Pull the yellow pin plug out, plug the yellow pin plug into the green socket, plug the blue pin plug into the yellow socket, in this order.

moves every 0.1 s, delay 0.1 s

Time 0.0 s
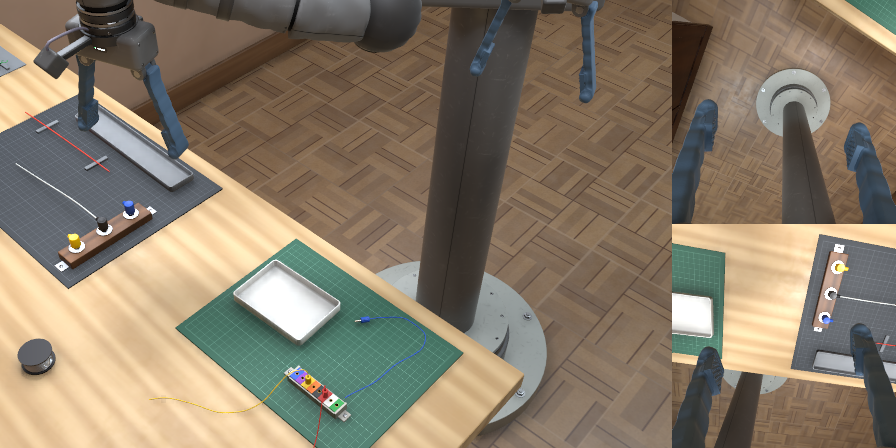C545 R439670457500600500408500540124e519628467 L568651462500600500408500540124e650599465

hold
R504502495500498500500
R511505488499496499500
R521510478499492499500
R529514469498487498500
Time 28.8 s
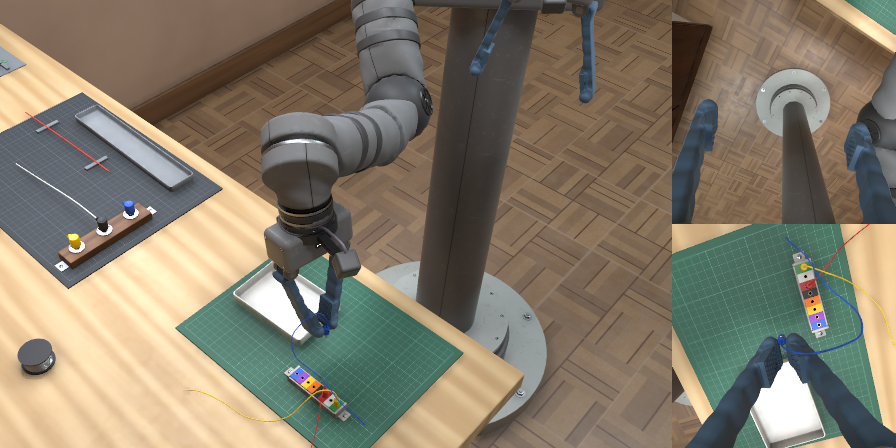C545 R501709409509598482414499449005e529681488 L568651462500600500408500540124e650599465

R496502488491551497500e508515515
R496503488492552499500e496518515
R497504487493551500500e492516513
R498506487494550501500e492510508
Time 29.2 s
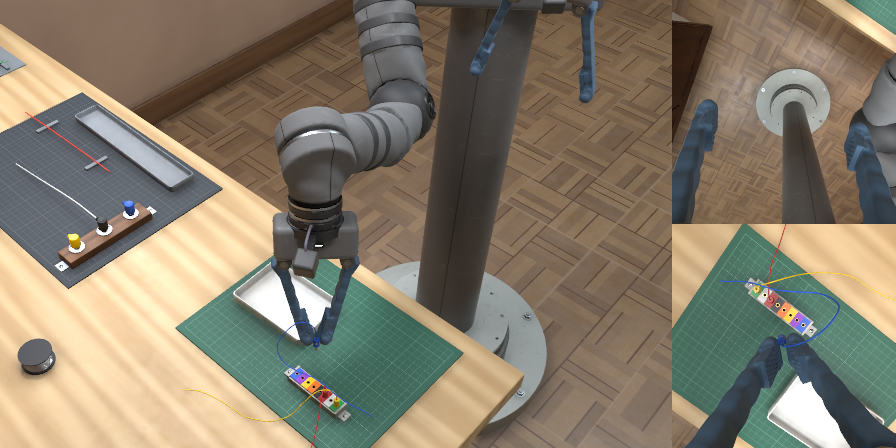C545 R500710405496596471400498508005e530686493 L568651462500600500408500540124e650599465

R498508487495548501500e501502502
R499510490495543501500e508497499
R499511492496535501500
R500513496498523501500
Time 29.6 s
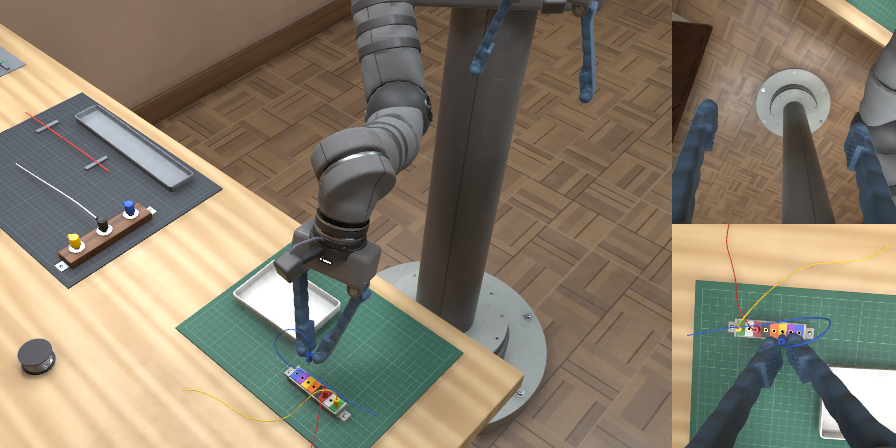C545 R499714401480594473418498557005e531685493 L568651462500600500408500540124e650599465

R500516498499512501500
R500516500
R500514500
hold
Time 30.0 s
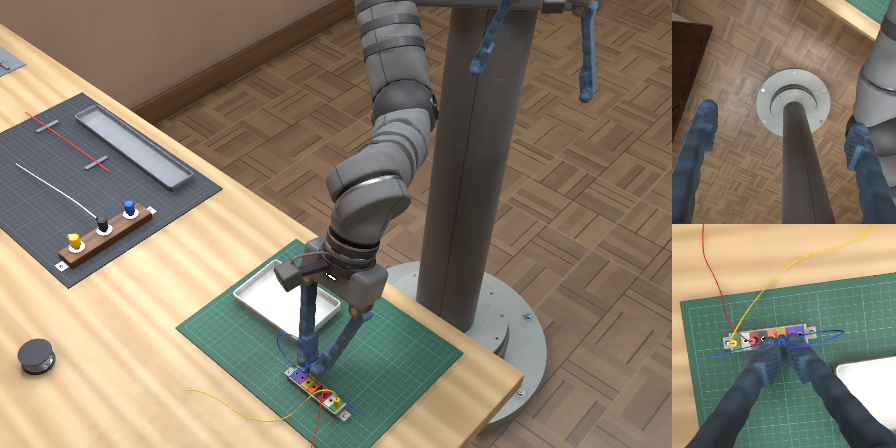C545 R499719400476594475424498565005e532686494 L568651462500600500408500540124e650599465

R500504500
hold
hold
hold
R502499502502500497500
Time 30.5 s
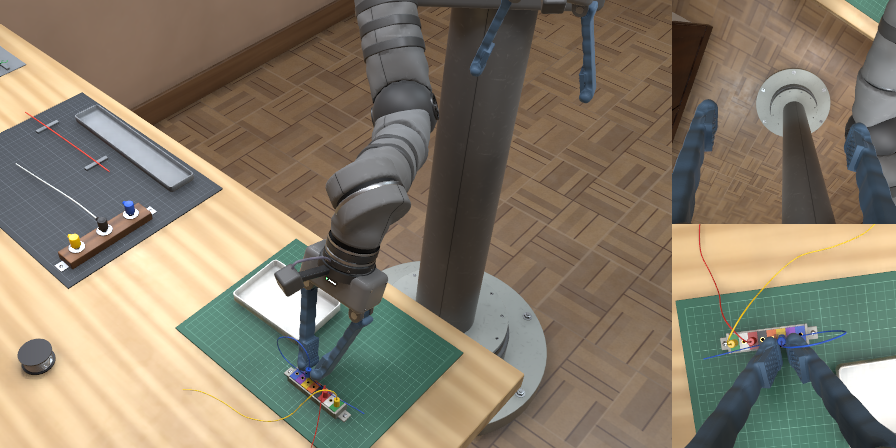C545 R499720400476594474424498565005e532686494 L568651462500600500408500540124e650599465

R504499504505500495500
R506499506507500494500
R507498507508500493500
R508499508507500494500
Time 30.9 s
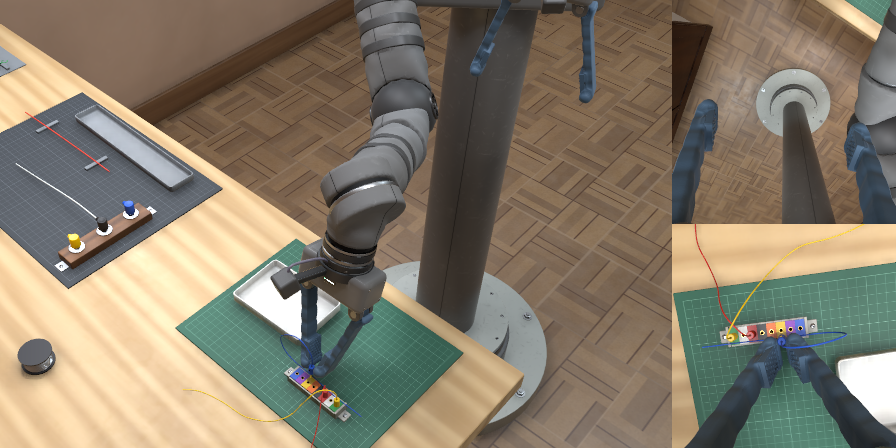C545 R501719402482596481424499565005e531684492 L568651462500600500408500540124e650599465

R507499508506501495500
R505500506504503497500
R503501503502504498500
R500500499501506499500
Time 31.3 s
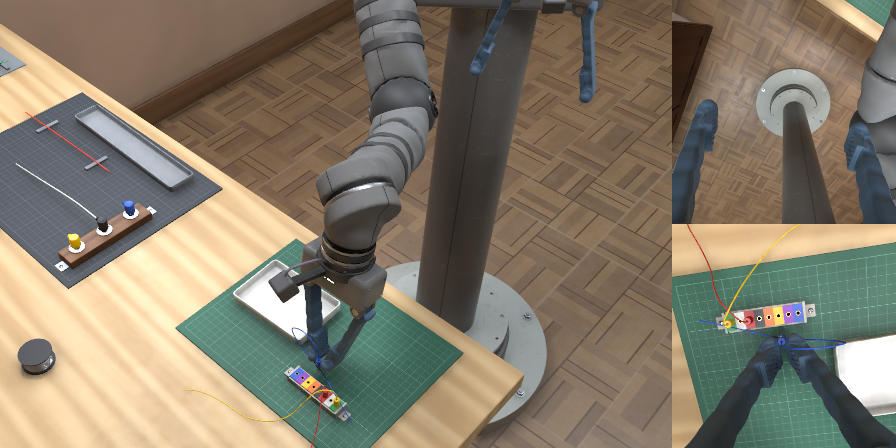C545 R503719404486598487426499568005e531682490 L568651462500600500408500540124e650599465

R497500496500507499500
R495499493500507500500
R494500492500507500500
R494500492499505500500
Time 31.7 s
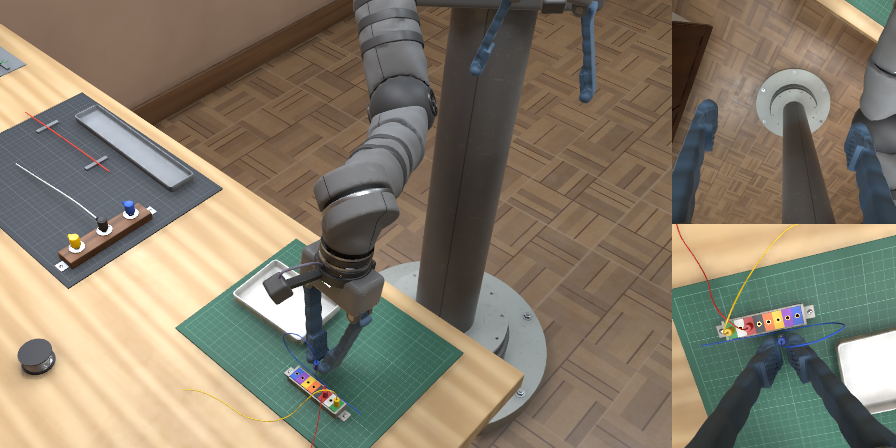C545 R502719402485598488432499573005e530680488 L568651462500600500408500540124e650599465

R495500493499504500500
R496499495
R497500497
hold
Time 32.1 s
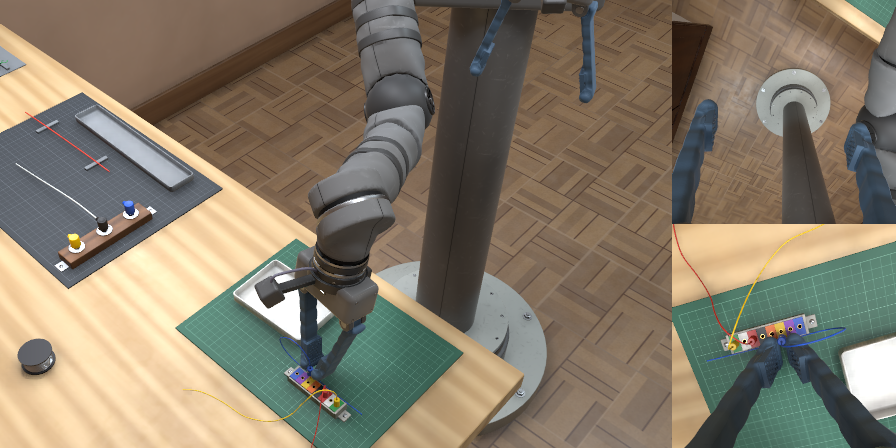C545 R500719400485598488434499575005e529678486 L568651462500600500408500540124e650599465

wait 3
R500501500
R500502499
hold
R500502500
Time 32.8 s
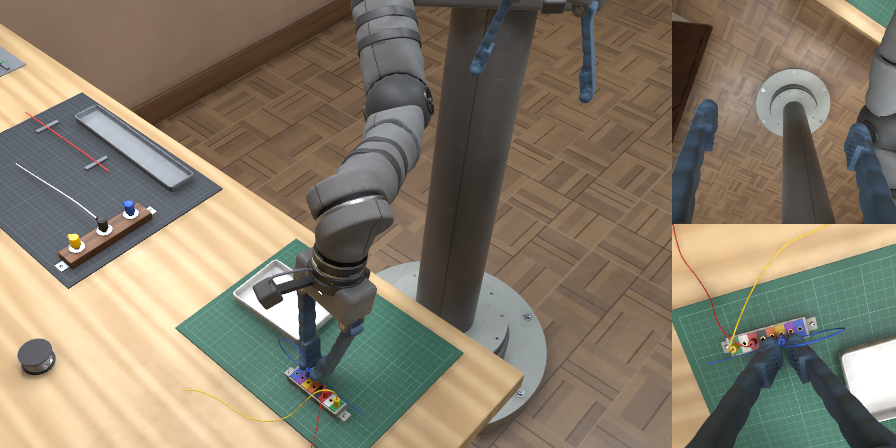C545 R500720400485598488434499575005e529678486 L568651462500600500408500540124e650599465

R500503500
hold
R500503500
R500503500
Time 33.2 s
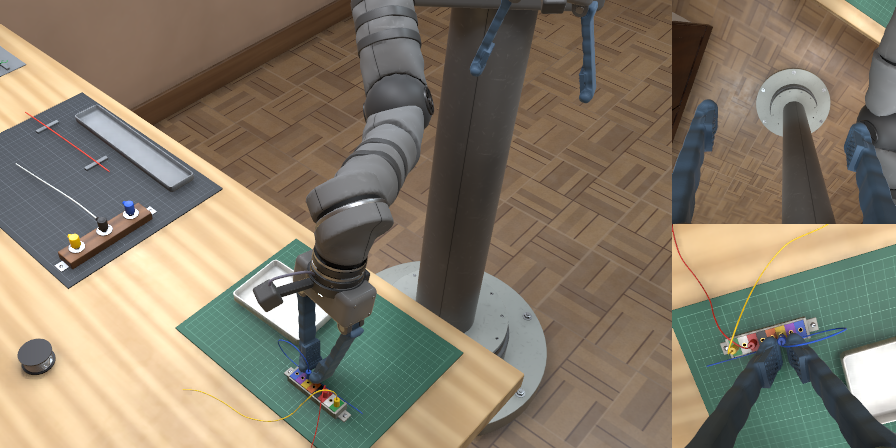C545 R500720400485598488434499575005e529678487 L568651462500600500408500540124e650599465

R500504500
R500504500
R500505500
R500505500e496502501
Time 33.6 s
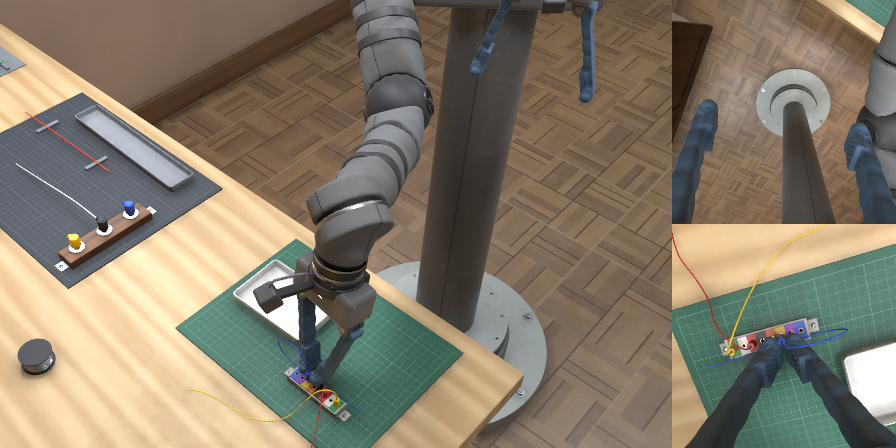C545 R500721400485598488434499575005e529678487 L568651462500600500408500540124e650599465

R500506500
R500507500
R500507501
R500508501
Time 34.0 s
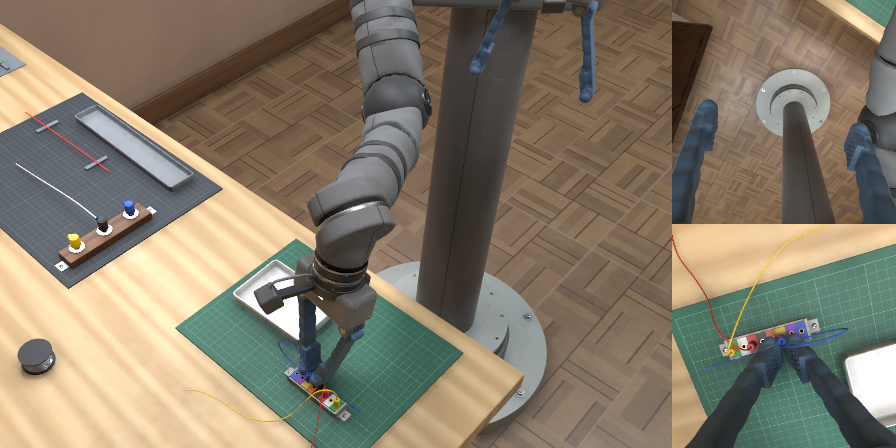C545 R500722400485598487434499575005e528679487 L568651462500600500408500540124e650599465

hold
hold
hold
hold
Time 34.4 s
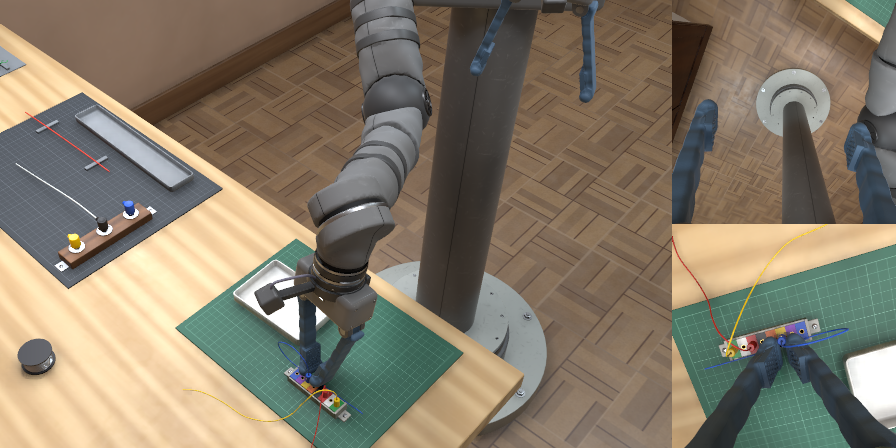C545 R500723400485598487434500575005e528679487 L568651462500600500408500540124e650599465

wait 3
R500501501
R500499501
hold
hold
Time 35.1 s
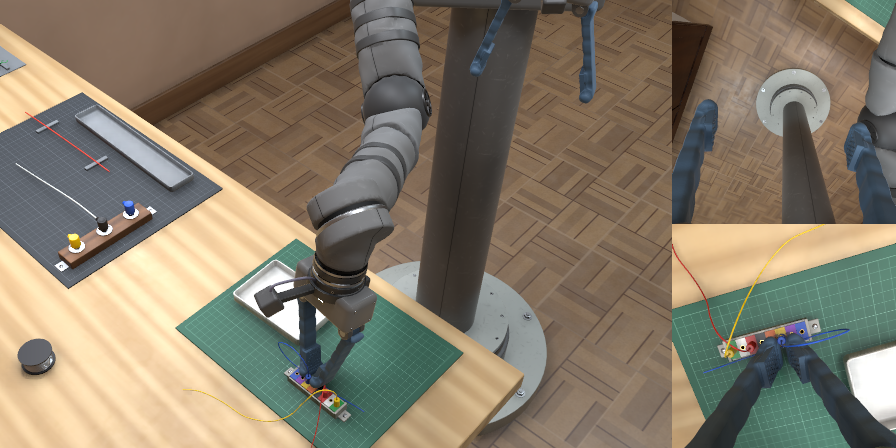C545 R500723400485598488434499575005e528679487 L568651462500600500408500540124e650599465

hold
R500500500
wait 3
R500500500500500500510
R500500500500500500508
hold
